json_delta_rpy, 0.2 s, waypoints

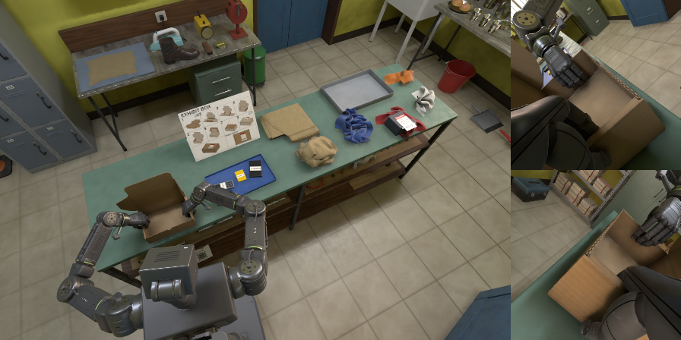R 524 -3 835, 0 0 -100, -13 99 0, 6, tips 13 30 104, 18 49 104, 4 49 103, -10 50 101, -23 49 92. L 506 228 876, 0 0 -100, -13 99 0, 6, tips 12 -28 104, 18 -46 105, 4 -46 105, -10 -46 102, -23 -46 92. Base. Camera -117 -182 2177, 51 -14 -85, -28 -96 -1

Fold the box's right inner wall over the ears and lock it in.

{"right": {"position": {"x": 0.0, "y": 0.2, "z": -1.7}, "rotation": {"roll": 0.1, "pitch": 0.0, "yaw": -0.1}, "grip": 0.05, "thumb": {"thumb_x": 0.1, "thumb_y": 2.3, "thumb_z": -0.2}, "index": {"index_x": -0.1, "index_y": -1.5, "index_z": -0.5}, "middle": {"middle_x": 0.0, "middle_y": 0.8, "middle_z": 1.7}, "ring": {"ring_x": -0.3, "ring_y": 0.7, "ring_z": 1.0}, "little": {"little_x": 1.1, "little_y": -1.4, "little_z": 0.1}}, "left": {"position": {"x": 0.3, "y": -0.2, "z": 0.0}, "rotation": {"roll": -0.1, "pitch": 0.0, "yaw": 0.1}, "grip": 0.00, "thumb": {"thumb_x": 1.0, "thumb_y": -12.9, "thumb_z": -4.0}, "index": {"index_x": -0.2, "index_y": 2.4, "index_z": -0.9}, "middle": {"middle_x": -0.5, "middle_y": 3.0, "middle_z": -1.1}, "ring": {"ring_x": 0.4, "ring_y": 1.5, "ring_z": -0.9}, "little": {"little_x": 1.0, "little_y": 2.0, "little_z": -1.0}}}
